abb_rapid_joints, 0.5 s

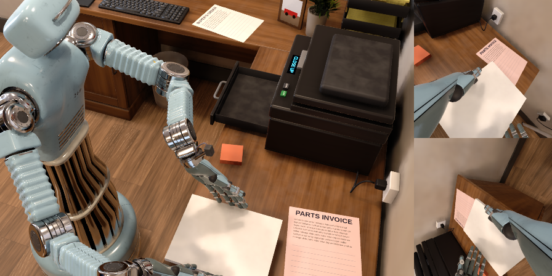R joints 45 39 23 71 79 -91 90, 659 -281 185, 20 95 24, 51 12 -85, 56, tips 57 140 61, 29 204 87, 4 221 87, -21 210 81, -44 174 80. L joints 89 17 -55 73 -131 82 -29, 663 -164 155, 22 -85 -48, -48 -53 70, 55, tips 57 -140 61, 29 -204 87, 5 -219 89, -20 -208 85, -45 -176 76. Torso joints 289. Camera 834 -774 1148, -21 64 -74, 94 33 1
T_ROB_R: MoveAbsJ [45.0,39.5,23.2,70.6,79.0,-91.2,90.2], vmax, fine, tool0;
T_ROB_R: g_MoveTo 55.6;
T_ROB_R: Set_thumb [57.2,140.3,60.6];
T_ROB_R: Set_index [29.0,204.2,87.2];
T_ROB_R: Set_middle [3.6,220.6,86.6];
T_ROB_R: Set_ring [-20.7,209.6,81.2];
T_ROB_R: Set_little [-43.8,174.0,80.2];
T_ROB_L: MoveAbsJ [88.5,17.4,-54.7,73.3,-130.9,82.0,-29.4], vmax, fine, tool0;
T_ROB_L: g_MoveTo 54.8;
T_ROB_L: Set_thumb [57.0,-140.3,60.9];
T_ROB_L: Set_index [29.0,-204.2,87.2];
T_ROB_L: Set_middle [5.0,-219.1,89.1];
T_ROB_L: Set_ring [-19.9,-207.8,84.6];
T_ROB_L: Set_little [-44.5,-175.6,76.1];
Set_torso [288.5];

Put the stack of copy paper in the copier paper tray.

T_ROB_R: MoveAbsJ [45.6,37.6,24.2,69.0,82.3,-91.6,89.7], vmax, fine, tool0;
T_ROB_R: g_MoveTo 39.8;
T_ROB_R: Set_thumb [58.1,140.3,60.6];
T_ROB_R: Set_index [28.9,203.6,87.4];
T_ROB_R: Set_middle [4.6,206.7,108.1];
T_ROB_R: Set_ring [-23.6,195.6,103.1];
T_ROB_R: Set_little [-45.1,176.6,75.1];
T_ROB_L: MoveAbsJ [87.3,17.7,-53.7,74.7,-130.5,78.9,-29.7], vmax, fine, tool0;
T_ROB_L: g_MoveTo 39.8;
T_ROB_L: Set_thumb [56.7,-140.4,60.7];
T_ROB_L: Set_index [28.9,-203.6,87.4];
T_ROB_L: Set_middle [6.0,-206.8,107.6];
T_ROB_L: Set_ring [-16.9,-194.3,104.6];
T_ROB_L: Set_little [-44.5,-175.9,75.7];
